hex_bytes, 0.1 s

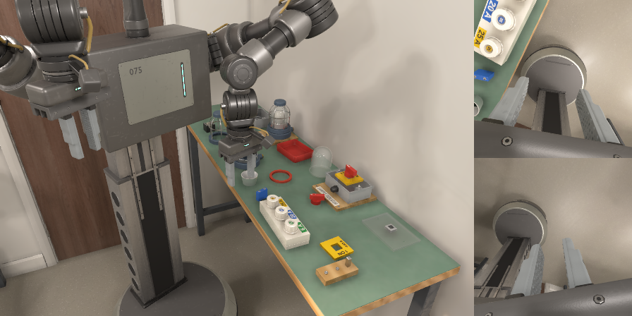R -260 281 533, 0 100 0, -54 0 -84, 24. L 2 531 818, 0 100 0, -78 0 -63, 58. Base. Camera 1585, -1 50 87, 100 2 0

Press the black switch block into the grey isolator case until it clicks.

800800800800800800C7880080080080080080078E7FF800845
